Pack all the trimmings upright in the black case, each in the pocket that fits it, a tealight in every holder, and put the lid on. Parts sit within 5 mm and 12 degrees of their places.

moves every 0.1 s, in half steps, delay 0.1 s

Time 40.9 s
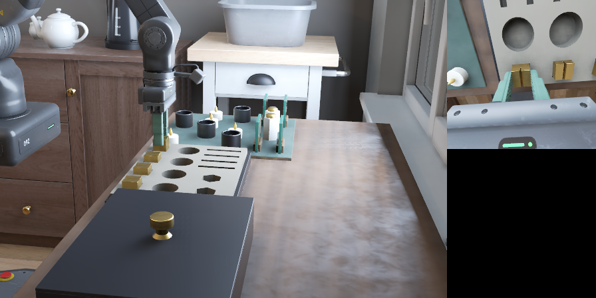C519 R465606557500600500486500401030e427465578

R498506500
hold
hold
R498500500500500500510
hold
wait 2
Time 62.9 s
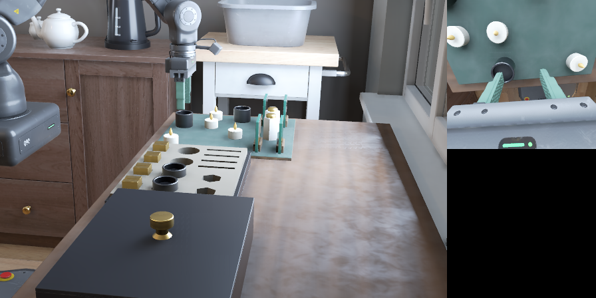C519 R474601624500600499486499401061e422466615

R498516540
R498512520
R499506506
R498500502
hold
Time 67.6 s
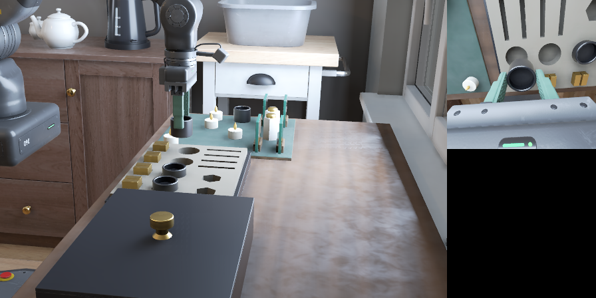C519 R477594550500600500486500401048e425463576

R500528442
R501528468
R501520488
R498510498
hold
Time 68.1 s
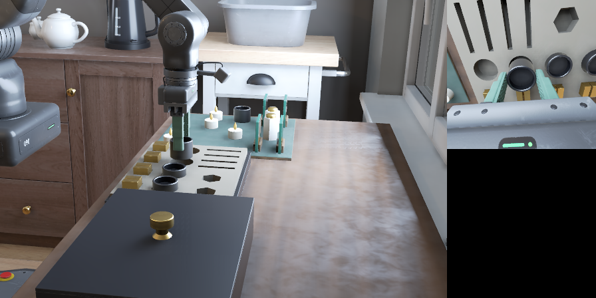C519 R478600537500600500486500401048e430469567

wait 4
R500498502
hold
R498498502
hold
hold
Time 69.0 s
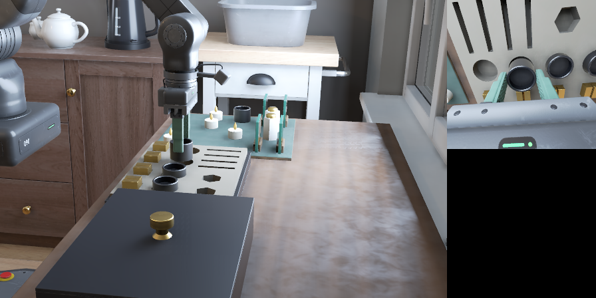C519 R478601537500600500486500401048e430469567

R500502502
R500506502
R498510502
R498514500
R498526500
R498532500
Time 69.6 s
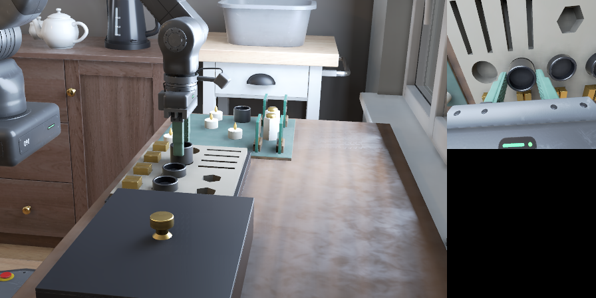C519 R478603537500600500486500401048e432470567

R498522500
hold
hold
hold
R500498502500500500510
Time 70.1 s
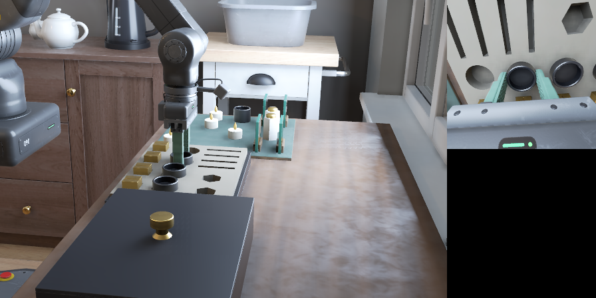C519 R478608537500600500486500401048e435473566

hold
hold
R498498500
hold
hold
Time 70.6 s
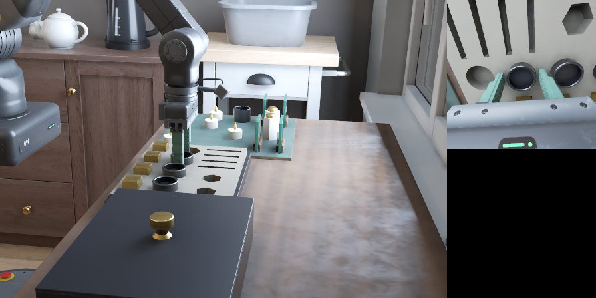C519 R478608537500600500486500401058e435473566

R498496500
R498482500
R498466504500500500504
R504456516
R509454531
R518460559
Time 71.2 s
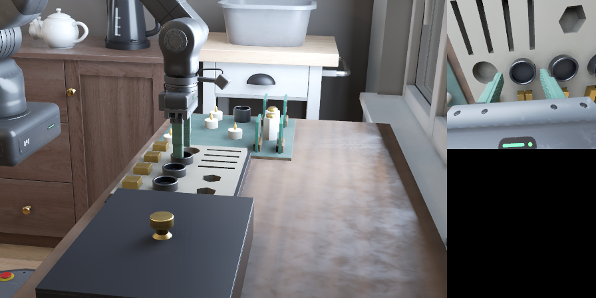C519 R479602538500600500486500401062e431470568

R526468584
R531480597
R530488600
R530494600
R530498600
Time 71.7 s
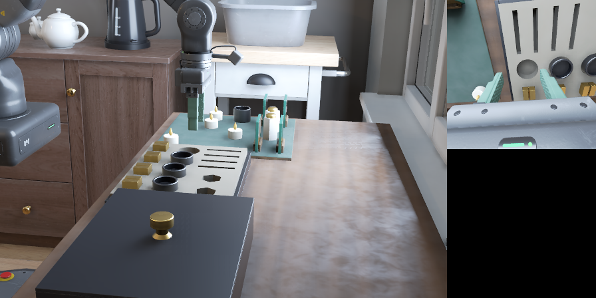C519 R486595560500600499486499401062e429466581

R532502599
R532502599
R532504599
R530506598
R530506598
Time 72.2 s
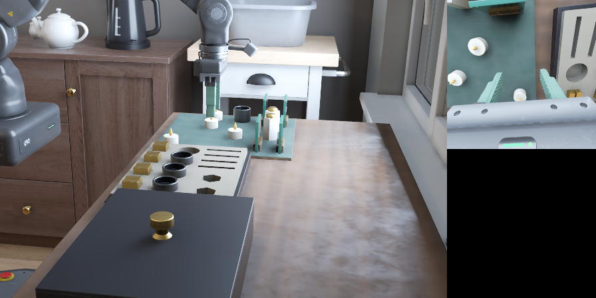C519 R495595588499600499486499401062e432469596

R531506597
R531508597
R530508598
R530508598
R530510598
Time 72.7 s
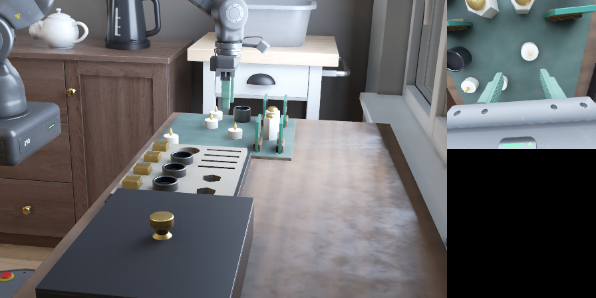C519 R504598615499600499486499401062e436476610

R529512596
R529514592
R523516576
R520516560
R512514539
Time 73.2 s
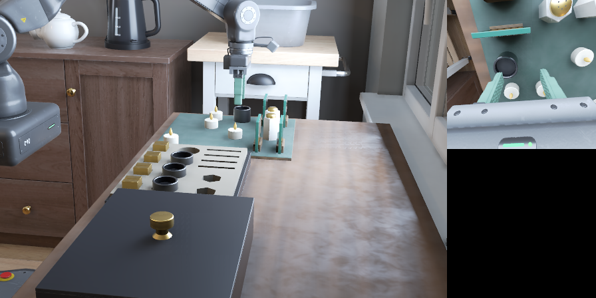C519 R512602641499600499486499401062e441486624

R504514520
R501506506
hold
hold
hold
hold
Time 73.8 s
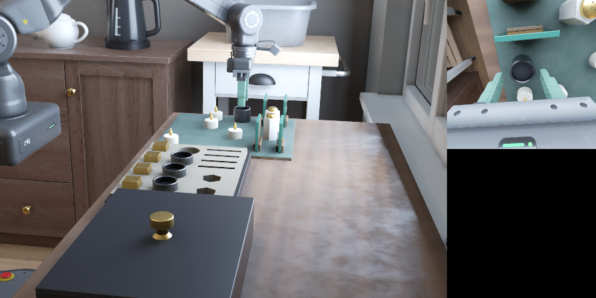C519 R514605647500600500486500401062e442491628

hold
R498498496
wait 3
R498512498
R498526498
R498530498
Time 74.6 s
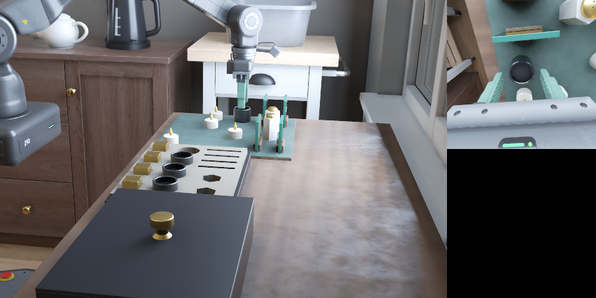C519 R514607646500600500486500401062e442491627

R498524498
R498514498
hold
hold
R498496498500500498482
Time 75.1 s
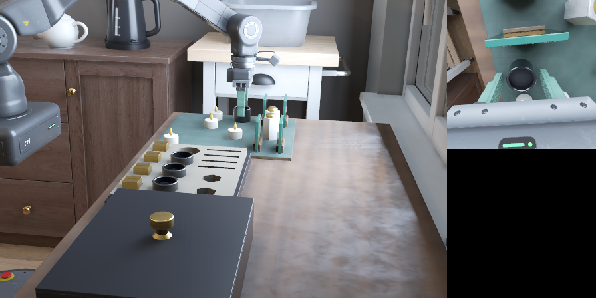C519 R514612646500600500486500401062e444494628

hold
hold
hold
hold
hold
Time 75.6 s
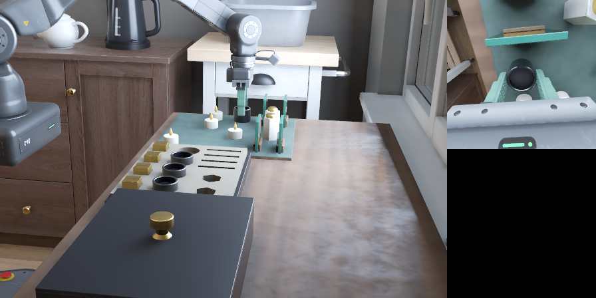C519 R514611646500600499486499401047e444494628

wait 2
R497482494
R492466485
R484454461
R476450438
R470454418
R465462407
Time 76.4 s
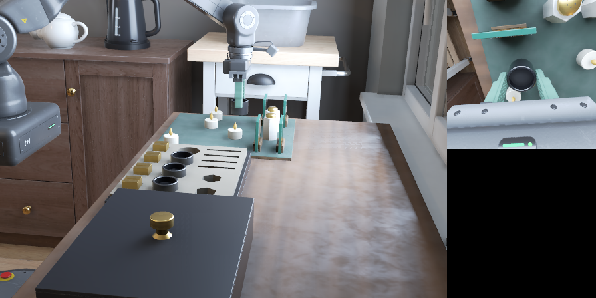C519 R511603638501600500486500401047e440485623

R465472403
R462476401
R462480401
R462484401
R462486401
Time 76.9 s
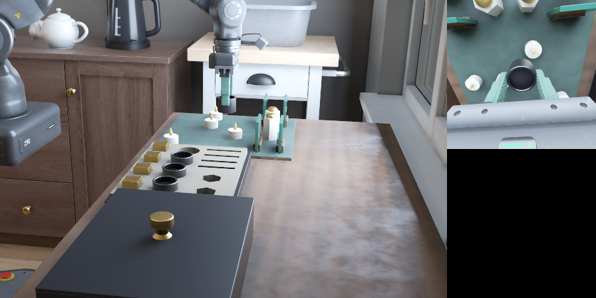C519 R501596612501600500486500401047e434473608

R462488401
R462490399
R464492399
R462494401
R462498401
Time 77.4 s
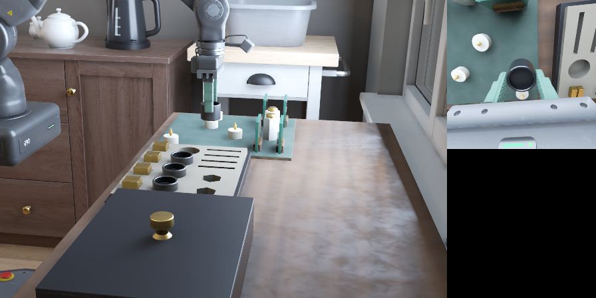C519 R492593584500600500486500401047e429466594

R463506403
R465512407
R473520424
R479526444
R487526467
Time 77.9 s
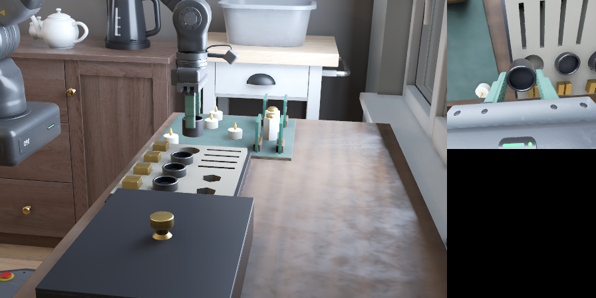C519 R482596559500600500486500401047e428465580

R493522487
R498512496
R498502500
hold
hold
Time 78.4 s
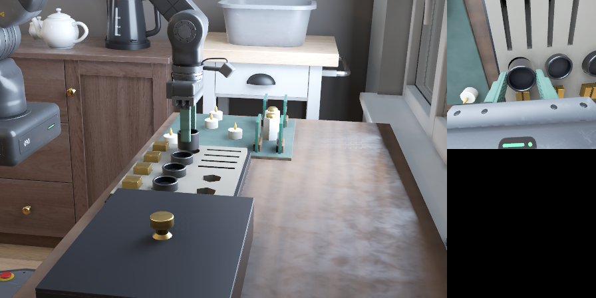C519 R481601555500600500486500401047e431468577

hold
hold
R498498502
R500498504
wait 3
R498502500
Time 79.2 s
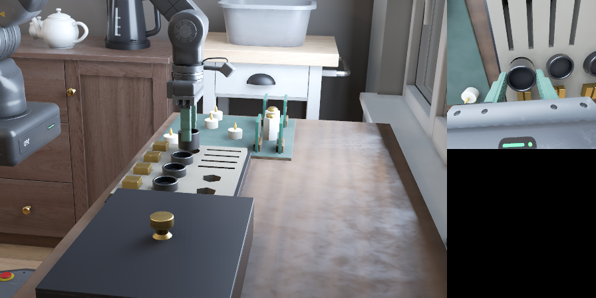C519 R481601555500600500486500401047e431468578

R498506500
R498510500
R498514500
R498526500
R498532500
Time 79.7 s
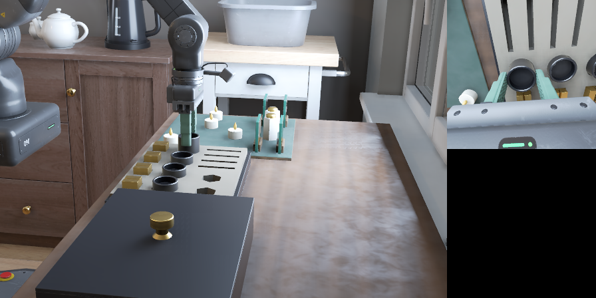C519 R481604555500600500486500401047e432469578

R498522500
hold
hold
R498498500
R498500500500500500510
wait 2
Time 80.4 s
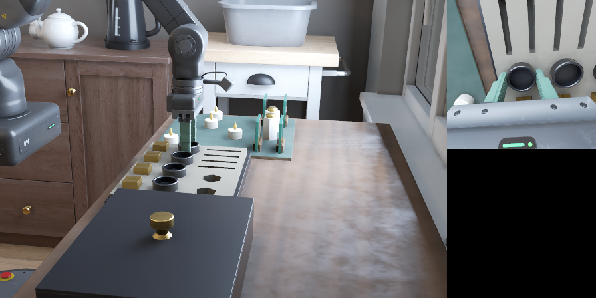C519 R481608555500600500486500401047e436472577

hold
hold
hold
R498494500
R498480500
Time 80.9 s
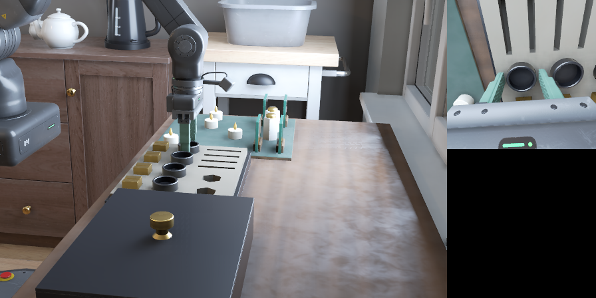C519 R481609555500600500486500401057e436472577

R498466502500500500493
R495456511
R490454523
R483462550
R475476575
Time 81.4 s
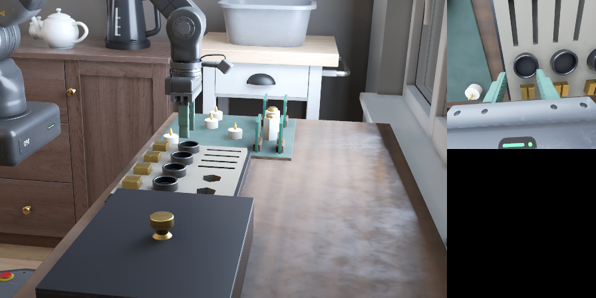C519 R480599559500600499486500401050e429466579

R468492587
R466502590
R468510587
R472516581
R474520567
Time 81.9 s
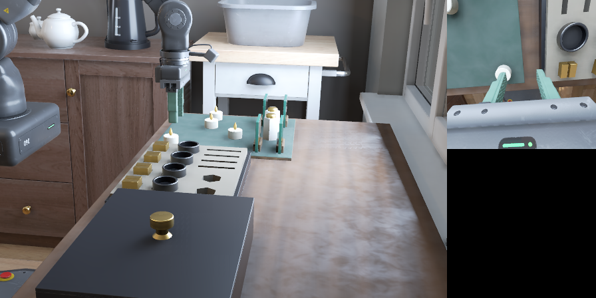C519 R471599583500600499486499401050e423462592

R481522550
R489520531
R493516515
R496508504
R498502500
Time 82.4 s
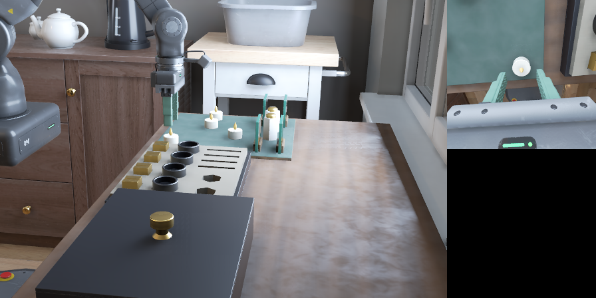C519 R468604593500600499486499401050e424464600

hold
hold
hold
R498520498
R498540498
R498546498
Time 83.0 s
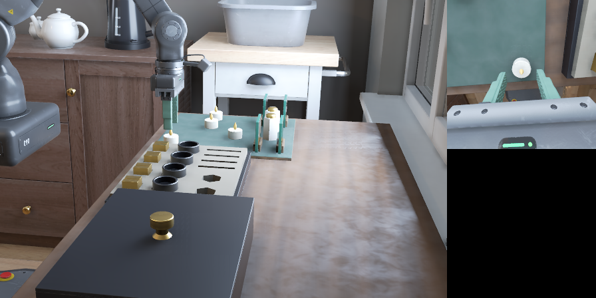C519 R468607592500600500486500401050e426465600

R498538500
R498522500
hold
hold
R498498498500500500483
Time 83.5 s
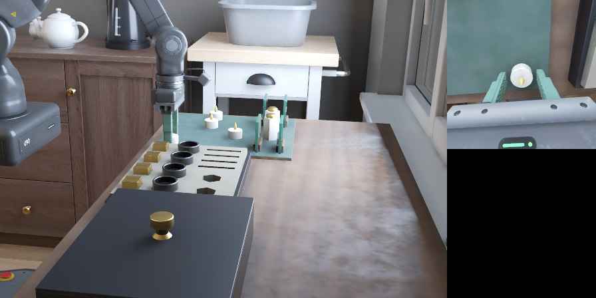C519 R468614592500600500486500401050e433470601

hold
hold
R498498500
hold
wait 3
R497480494
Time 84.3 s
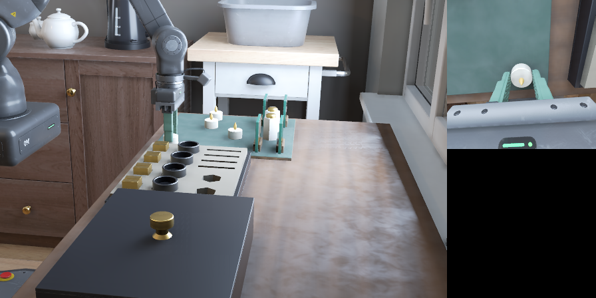C519 R468614592500600499486499401036e433470601

R499462486
R500446462
R502442434
R503448411
R504460399
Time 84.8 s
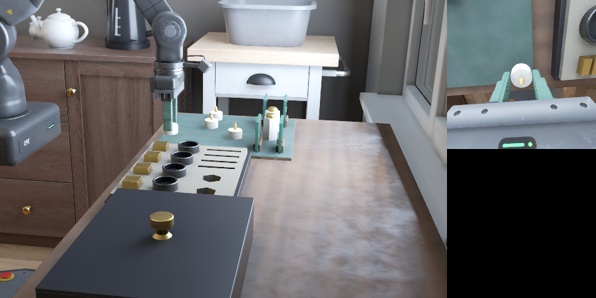C519 R468604584500600500486500401036e425464595

R504470393
R504478391
R503482389
R505486389
R505490389
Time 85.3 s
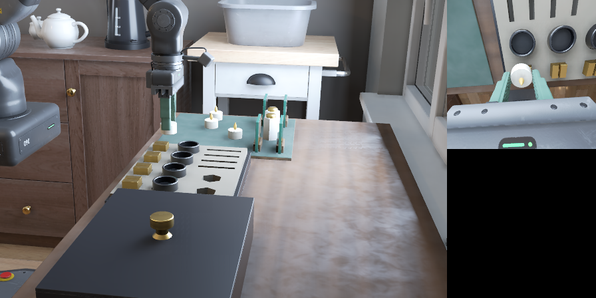C519 R470596555500600500486500401036e422461578

R503492389
R503494389
R503496389
R504502391
R504506395
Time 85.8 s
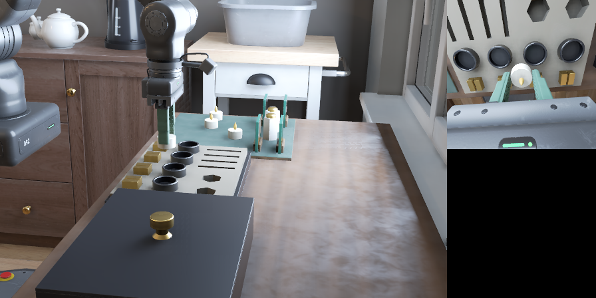C519 R472594524500600500486500401036e424465561

R503512409
R503518427
R502520456
R500518480
R500510496
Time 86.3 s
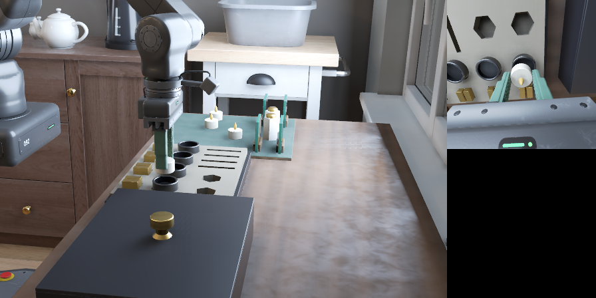C519 R473598502500600500486500401036e427473548

R500502500
hold
hold
R498502502
R500504504
R500508504
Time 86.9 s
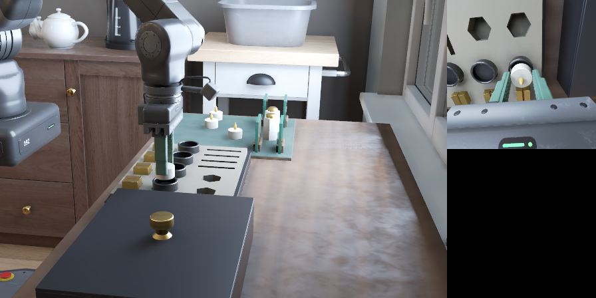C519 R473600501500600500486500401036e428474547

R498512502
R498516500
R498516500
R500510502
hold
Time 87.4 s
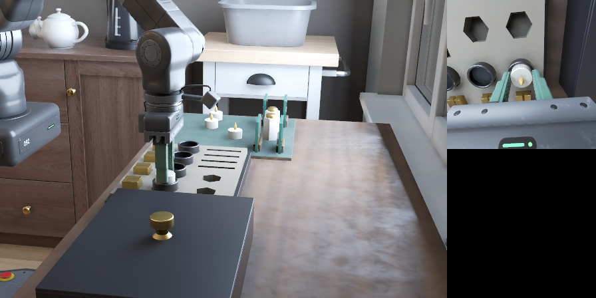C519 R473604501500600500486500401036e430477546

R498498502
hold
hold
hold
R498498502500500500510
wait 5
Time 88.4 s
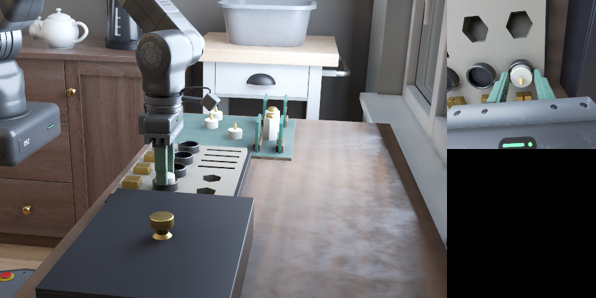C519 R473604501500600500486500401046e430477546

R500492502
R500482502
R498470504500500500504
R501458506
R506448525
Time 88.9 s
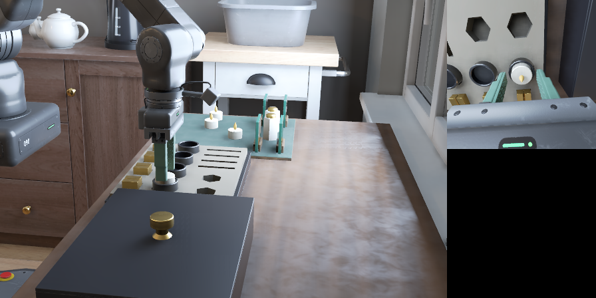C519 R473601501500600500486500401050e429475547

R515444553
R523452576
R529472592
R532490599
R532502601
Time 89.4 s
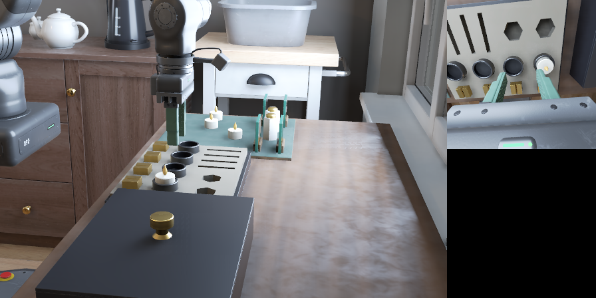C519 R478589516500600500486500401050e425467558

R530508602
R532510601
R532512601
R532512601
R532510601
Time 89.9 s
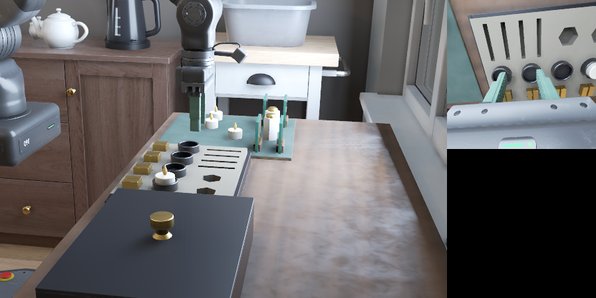C519 R488591544500600499486499401050e429467573

R532510601
R532512599
R532514599
R532514599
R532514599
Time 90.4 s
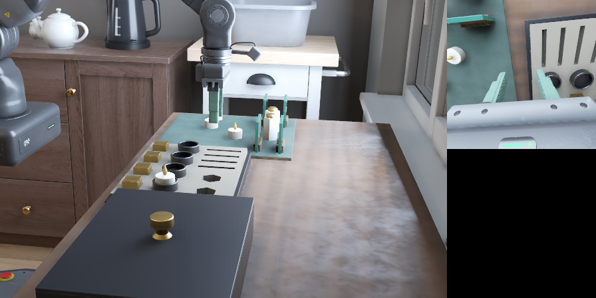C519 R497595572500600499486499401050e434470588

R531516597
R529518596
R526518586
R523518572
R515518553
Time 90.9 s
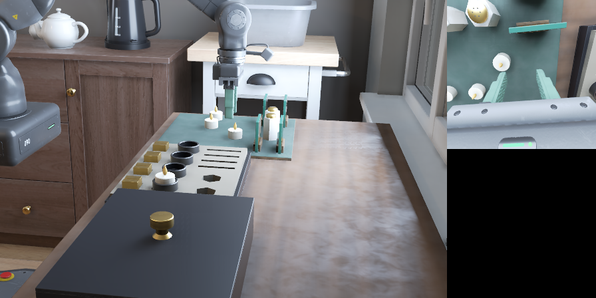C519 R505600599499600499486499401050e439477602

R507518531
R503512514
hold
hold
hold
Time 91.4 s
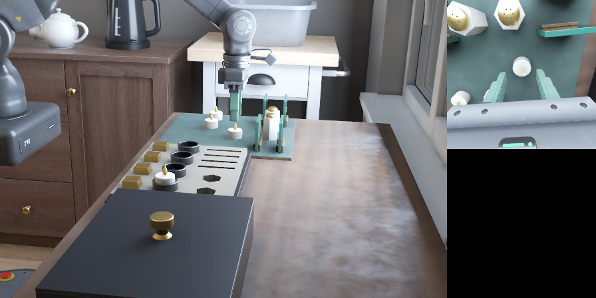C519 R508604607500600499486499401050e442480607

hold
hold
R498498496
hold
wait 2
R498520500
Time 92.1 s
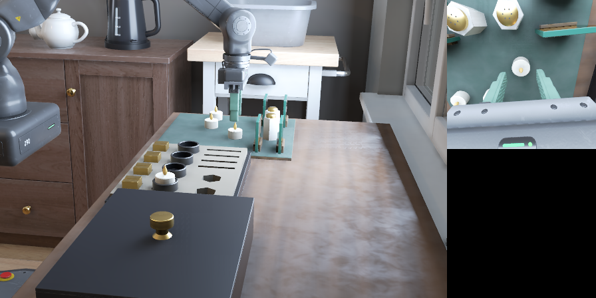C519 R508604607500600500486500401050e442480606

R498540500
R498546500
R500538498
R498520498
hold
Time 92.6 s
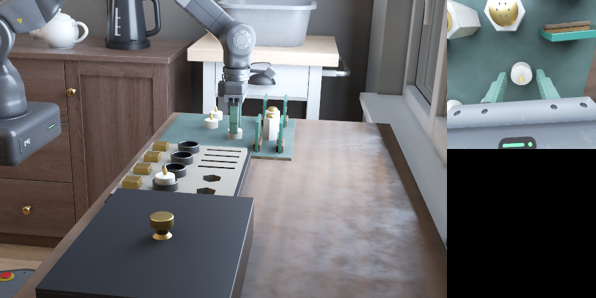C519 R508613607500600500486500401050e446486608

hold
R498498500500500500484
hold
hold
hold
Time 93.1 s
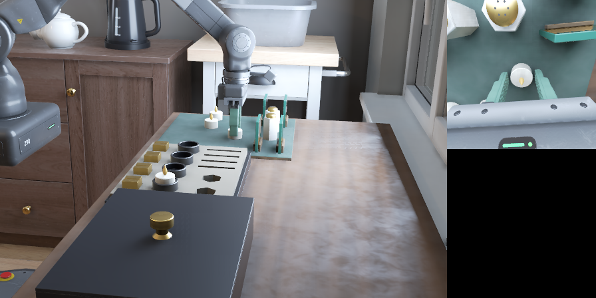C519 R508614607500600500486500401036e446486608

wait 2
R497482494
R494466484
R484454463
R476450442
R470452422
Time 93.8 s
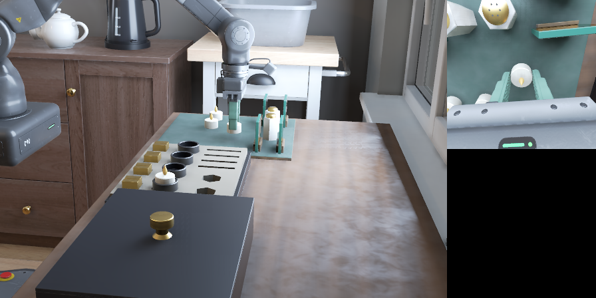C519 R506608603500600500486500401036e443482605

R467460413
R465468407
R463474405
R463478405
R463480405
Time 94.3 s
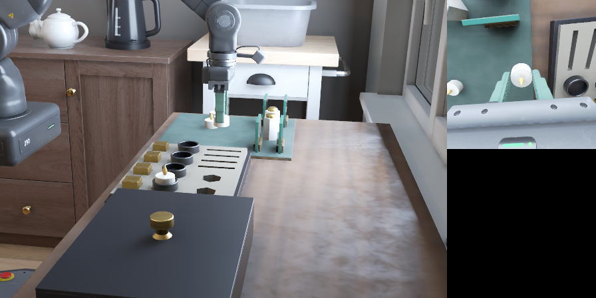C519 R498598579500600500486500401036e436472591

R463482405
R463484403
R463486403
R463490405
R463492405
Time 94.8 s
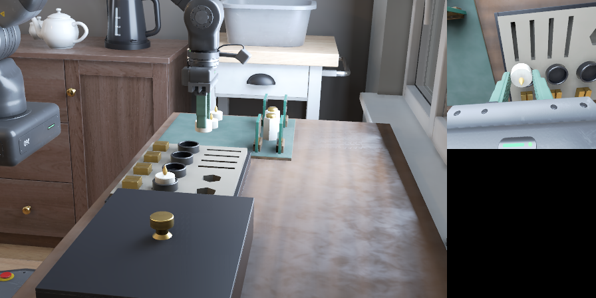C519 R488594553500600500486500401036e430467577

R463494405
R463500405
R465508411
R471518428
R479526448
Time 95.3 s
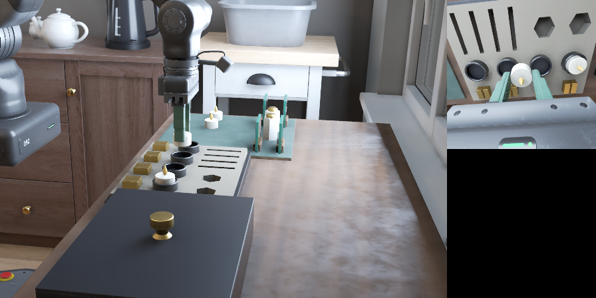C519 R478594527500600500486500401036e427467563

R487526469
R495520486
R498510498
hold
hold
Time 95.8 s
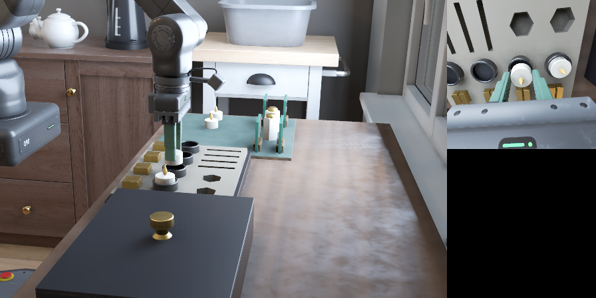C519 R476600519500600500486500401036e429471557

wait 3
R498498504
hold
hold
R500500502
hold
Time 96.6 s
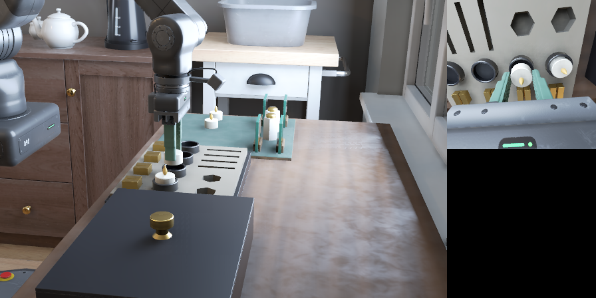C519 R476600519500600500486500401036e429471557

hold
R498502502
R500506502
R500510500
R500512500
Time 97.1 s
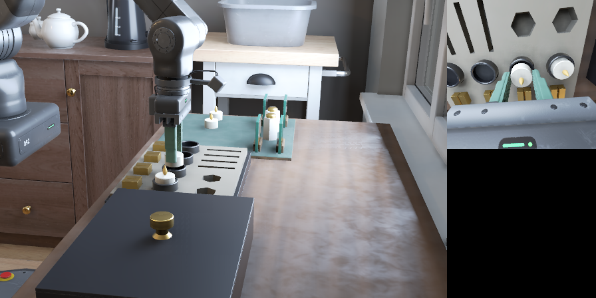C519 R476601519500600500486500401036e430471557

R498516500
R498516502
R498510502
hold
hold
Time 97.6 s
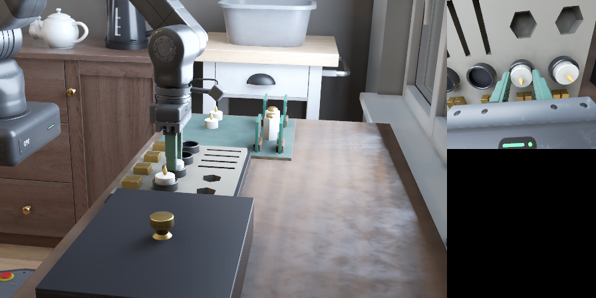C519 R476605519500600500486500401036e432473556

R498498500500500498510
hold
hold
hold
hold
